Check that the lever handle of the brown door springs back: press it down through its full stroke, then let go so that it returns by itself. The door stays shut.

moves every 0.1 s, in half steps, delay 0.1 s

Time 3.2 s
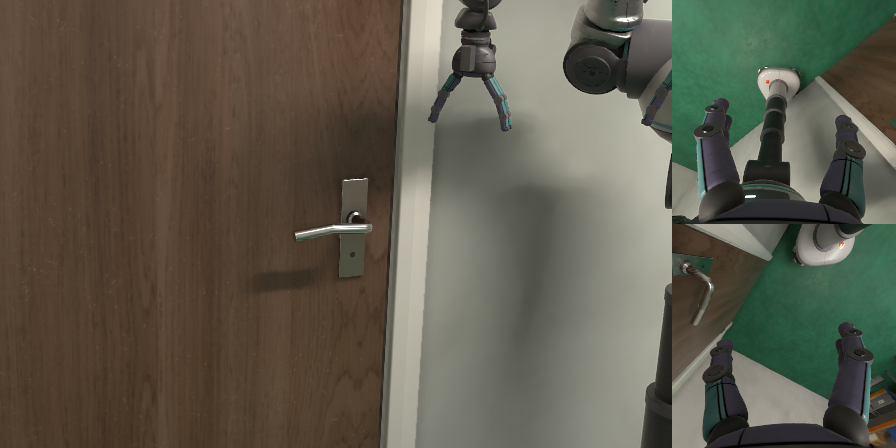C515 R546562614500600500592500462083t500450596i508549597m492549597e594491619 L602551563500600500407500538083t500550596i508451597m492451597e657512568

hold
R492508497498502506500
R482522492497506516500
R468538489496508526500
R456552487494510532500
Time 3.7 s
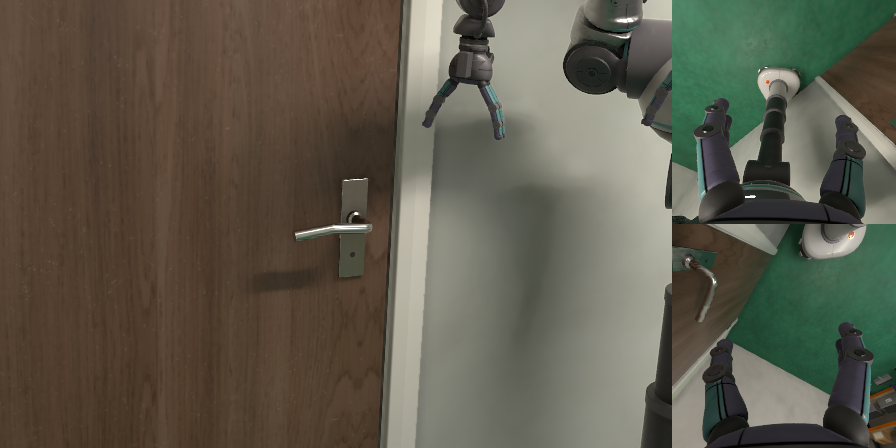C515 R543565613492600499591507459083t500450596i508549597m492549597e593492618 L602551563500600500407500538083t500550596i508451597m492451597e657512568

R448558491493510534500
R445558494495512534500
R442556497495512534500
R441554501492510535500
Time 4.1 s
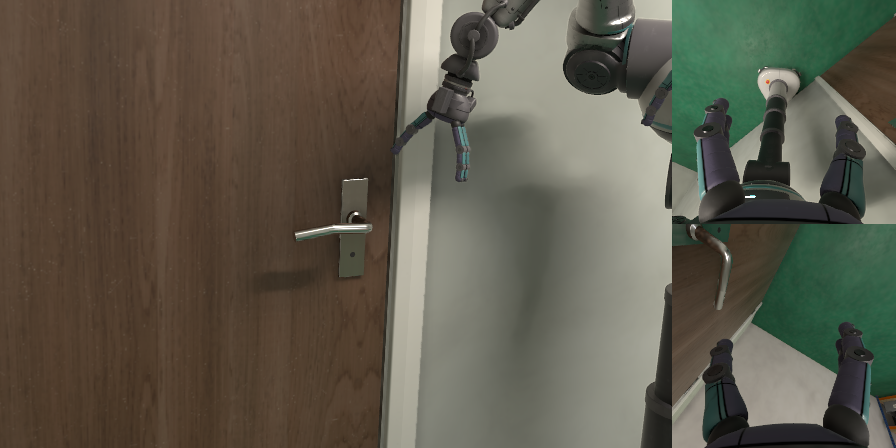C515 R531577611468595496584526452083t500450596i508549597m492549597e584495615 L602552563500600500407500538083t500550596i508451597m492451597e657512568

R442552504494510536500e380518561
R441552506494512536500e386540553
R441552506492512535500
R441550508492512537500
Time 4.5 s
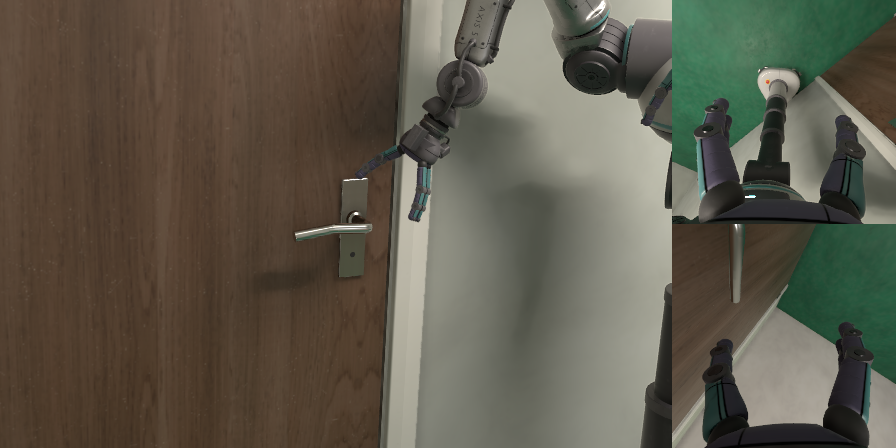C515 R519589612445584496571544444083t500450596i508549597m492549597e561499625 L602551563500600500407500538083t500550596i508451597m492451597e657512568

R442550510494512536500
R441552512494512536500
R443552513492512535500
R445552513492512535500
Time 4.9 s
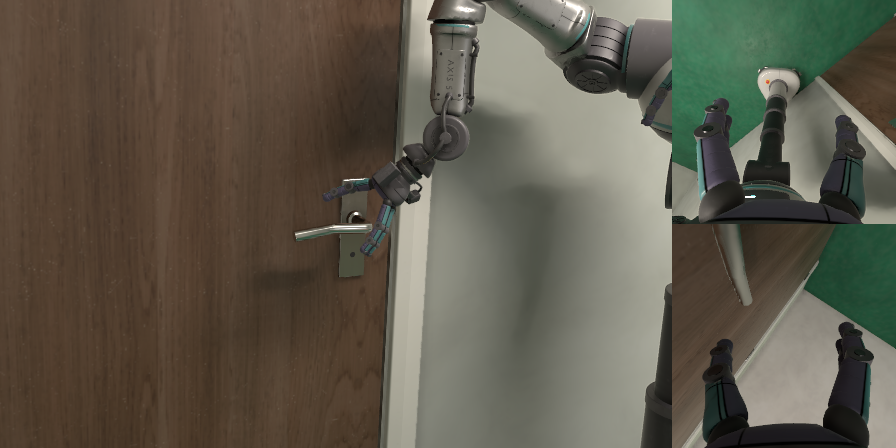C515 R506600614425566499552557437083t500450596i508549597m492549597e546515627 L602552563500600500407500538083t500550596i508451597m492451597e657512568

R451550515494510536500
R455548515495510534500
R465542511493512534500
R475534506493512534500
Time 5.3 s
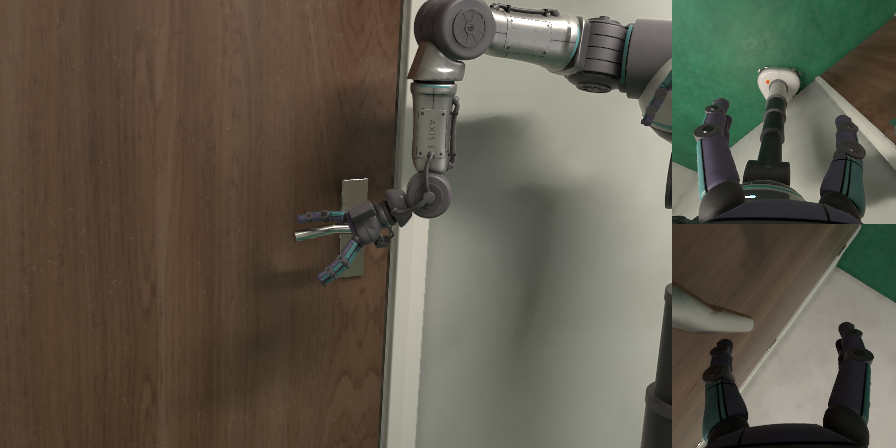C515 R495610617411545503531565430083t500450596i508549597m492549597e540533625 L602552563500600500407500538083t500550596i508451597m492451597e657512568

R482528503494510530500
R489524501497506520500
R496518501499504510500
R497508501499502504500t500502501
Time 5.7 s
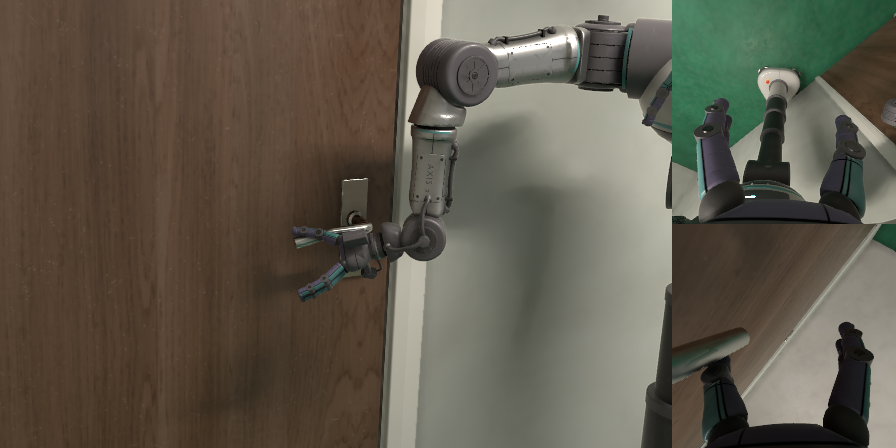C515 R492615618404528507514567427083t500448595i508549597m492549597e541548621 L602552563500600500407500538083t500550596i508451597m492451597e657512568

R499504502t500503501
hold
Rt500503502
Rt500503502
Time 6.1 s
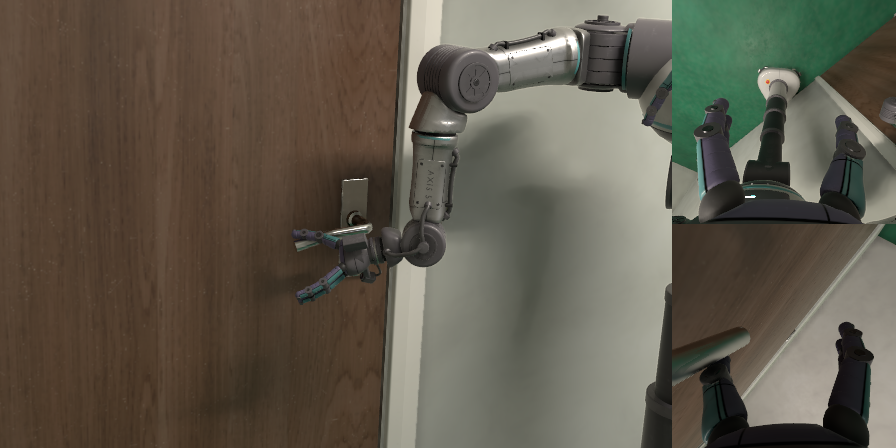C515 R492615618404526508512567427083t500449595i508549597m492549597e541550620 L602552563500600500407500538083t500550596i508451597m492451597e657512568

R501510503
R501522504
R503536505t500504502
R506544506t500504501
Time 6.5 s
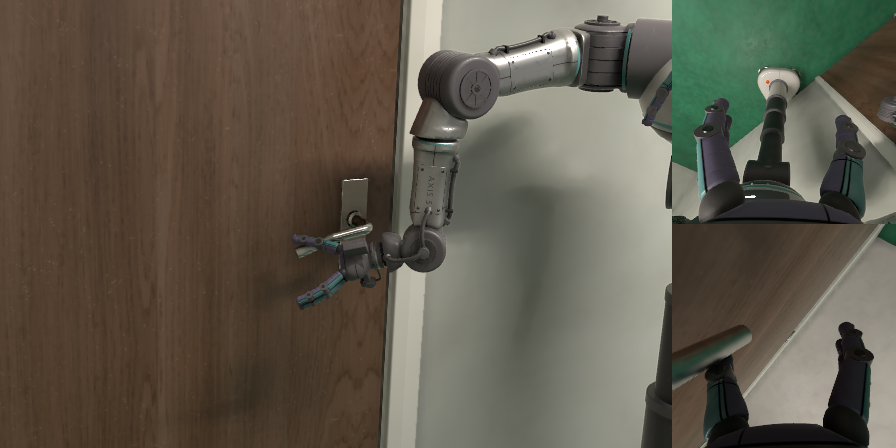C515 R492618618404526508512567427083t500449596i508549597m492549597e542551620 L602552563500600500407500538083t500550596i508451597m492451597e657512568

R511546510
R513544511
R513536511t500503501
R511526510
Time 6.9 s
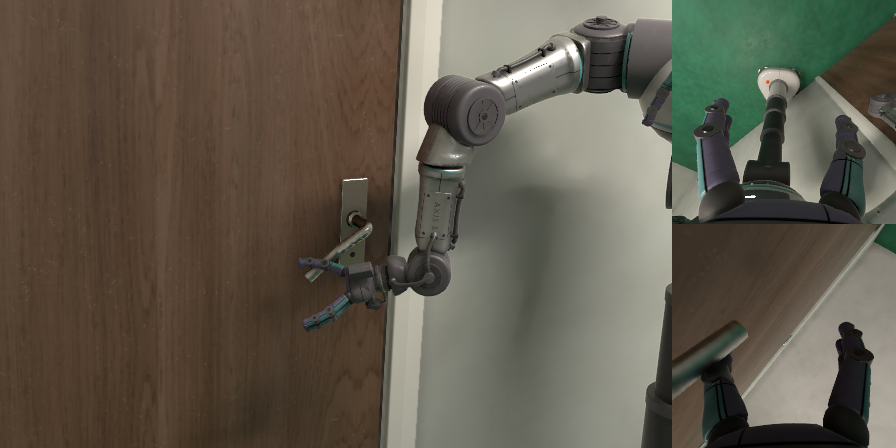C515 R494627619404526508512567427083t500451596i508549597m492549597e544560619 L602552563500600500407500538083t500550596i508451597m492451597e657512568

R508518509
hold
R504510508
hold
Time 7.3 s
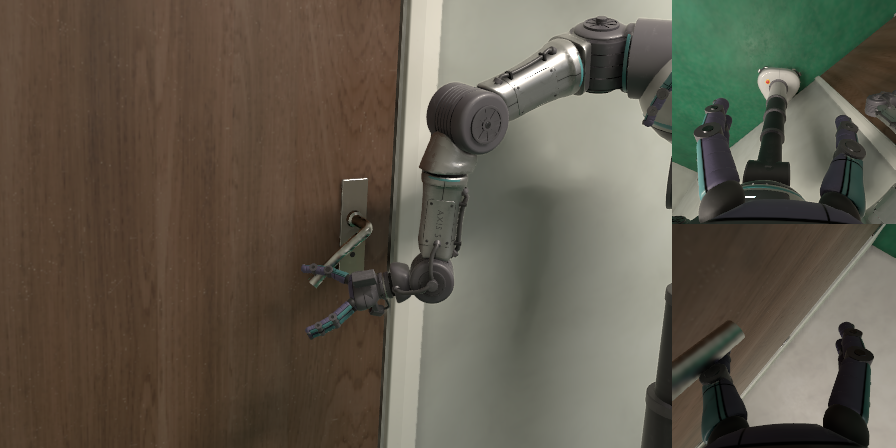C515 R495629619404526508513568428083t500449595i508549597m492549597e545562619 L602552562500600500407500538083t500550596i508451597m492451597e657512567

hold
R511506506
R522500503t500504502
R538496500e499492496
R554492497
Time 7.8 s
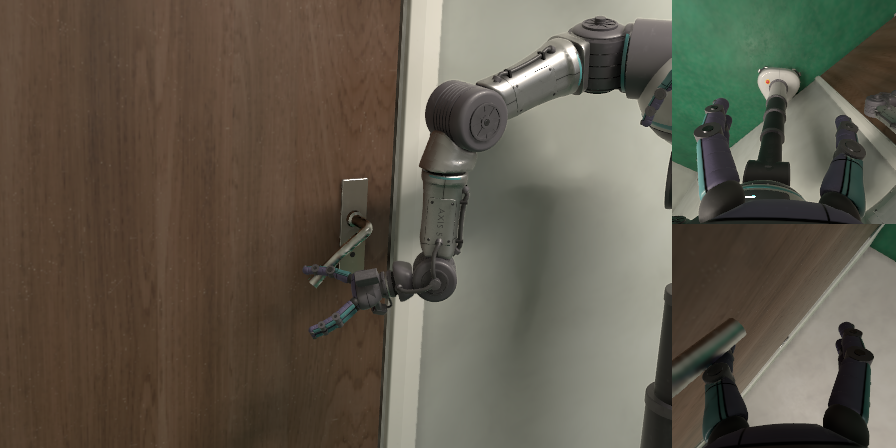C515 R497628619404527507514568428083t500454597i508549597m492549597e545561618 L602552563500600500407500538083t500550596i508451597m492451597e657512568

R568488491t500498499
R573486482t500494498
R574486468t500494498
R572488454t500496499
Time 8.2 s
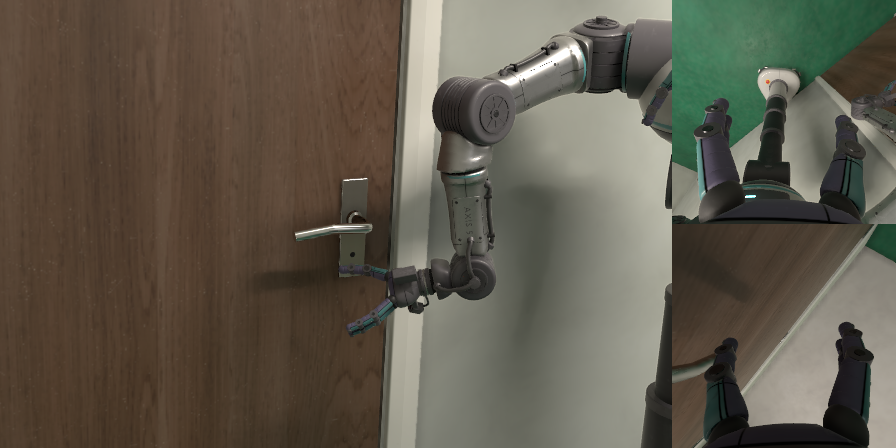C515 R511626616404527508513567427083t500453597i508549597m492549597e547559615 L602551563500600500407500538083t500550596i508451597m492451597e657512568

R564490454t500498499e521498473
R548492463
R528494478
R511498491
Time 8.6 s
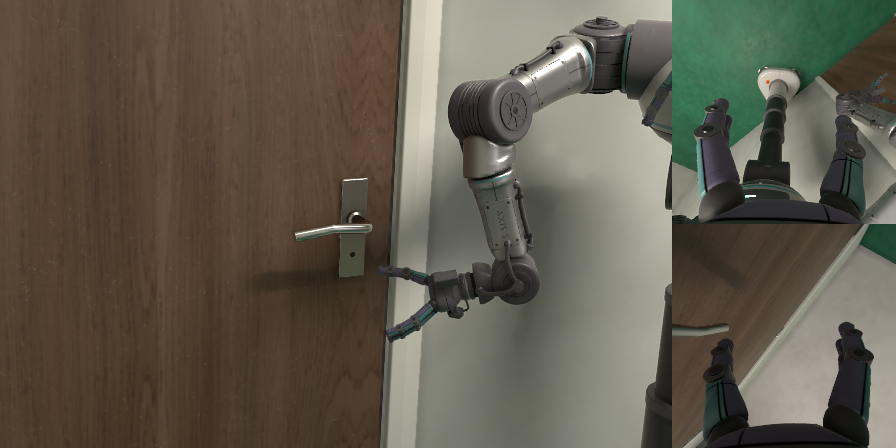C515 R523624607404527508513567427083t500451596i508549597m492549597e551558609 L602551563500600500407500538083t500550596i508451597m492451597e657512568

hold
hold
hold
hold
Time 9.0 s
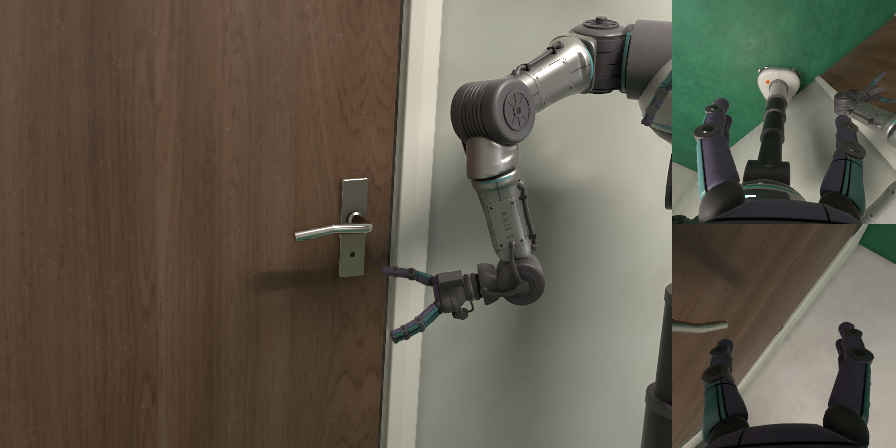C515 R523624607404527508513567427083t500450596i508549597m492549597e552558608 L602551563500600500407500538083t500550596i508451597m492451597e657512568

hold
hold
hold
hold
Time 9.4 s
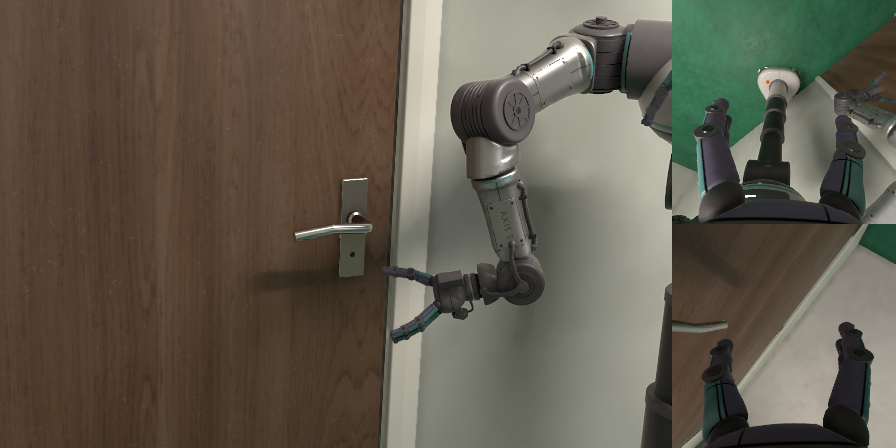C515 R523624607404527508513567427083t500450596i508549597m492549597e552558608 L602551563500600500407500538083t500550596i508451597m492451597e657512568

done
